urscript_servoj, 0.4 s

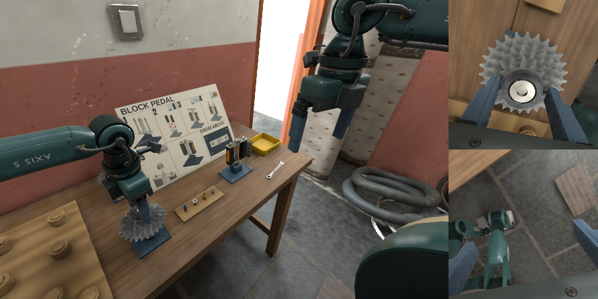R joints -6 116 27 116 -58 95 -145, 335 -344 304, 0 0 -100, 0 -100 0, 110. L joints 96 16 -98 86 -85 84 2, 477 23 120, 1 1 -100, -92 -39 -1, 53. Torso joints 357. Base. Camera 110 -37 504, 75 -34 -56, -41 -91 0
servoj([-0.1007, 2.0284, 0.4722, 2.0285, -1.0055, 1.6601, -2.5236]) # right
rq_move(0) # right
servoj([1.6683, 0.2769, -1.7150, 1.5031, -1.4785, 1.4629, 0.0397]) # left
rq_move(133) # left
set_torso([0.357])
set_base([0.000, 0.000, 0.0000])

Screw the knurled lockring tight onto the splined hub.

servoj([-0.1017, 2.0282, 0.4719, 2.0290, -1.0058, 1.6595, -2.5232]) # right
servoj([1.6768, 0.2769, -1.7264, 1.5008, -1.4653, 1.4528, 0.8670]) # left
